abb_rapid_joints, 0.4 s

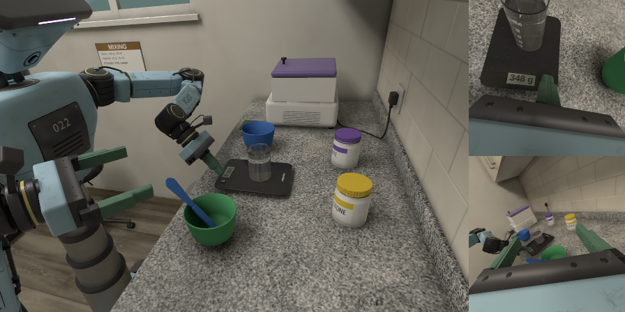R joints 23 15 11 139 -109 80 -3, 408 -151 278, 61 79 -7, 78 -61 -14, 110. L joints 73 56 -90 139 -148 80 82, 417 188 58, 66 -6 -75, -9 -100 0, 0. Torso joints 304. Camera 687 -447 506, -28 82 -50, 96 28 -8
T_ROB_R: MoveAbsJ [22.5,15.2,11.2,139.2,-109.4,79.8,-3.3], vmax, fine, tool0;
T_ROB_R: g_MoveTo 110.0;
T_ROB_L: MoveAbsJ [73.2,56.4,-90.1,139.0,-147.9,80.4,82.2], vmax, fine, tool0;
T_ROB_L: g_MoveTo 0.0;
Set_torso [304.1];

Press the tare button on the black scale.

T_ROB_L: MoveAbsJ [79.4,57.3,-84.7,143.0,-137.4,85.5,80.9], vmax, fine, tool0;
T_ROB_L: g_MoveTo 57.6;
